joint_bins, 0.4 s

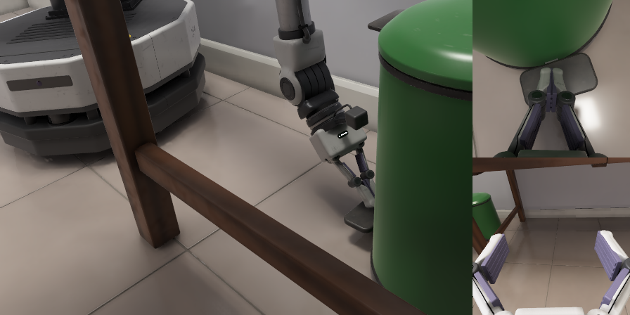R joints 154 53 102 59 -48 52, 602 -350 606, 61 79 -7, 79 -61 -4, 96. L joints 86 39 81 -2 37 -10, 514 626 62, 52 43 -74, 47 -87 -17, 0. Torso joints 73. Camera 1117 520 544, -83 -14 -54, -8 99 -13

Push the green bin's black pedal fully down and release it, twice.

127 127 128 129 128 128 255 109 119 108 126 123 144 1 128
